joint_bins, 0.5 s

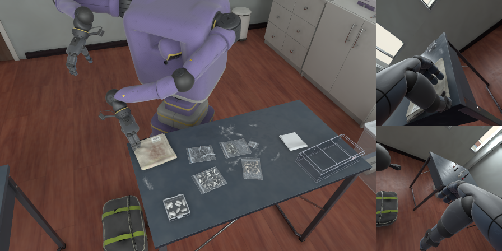R joints 112 68 -94 137 -115 80 -108, 450 -259 995, 0 0 -100, 100 0 0, 83, tips 17 -11 104, 26 92 107, 7 92 107. L joints 79 -7 -99 57 41 -109 127, 569 58 782, 3 22 -97, -47 -86 -21, 40, tips 17 -13 106, 26 -68 107, 7 -68 107. Torso joints 276. Camera 1108 574 1585, -64 -31 -70, -45 89 2

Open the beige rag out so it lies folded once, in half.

128 128 128 128 128 128 128 255 128 128 128 128 128 128 128 128 128 129 129 129 130 128 126 128 82 128 122 128 128 135 128 128 135 128 128
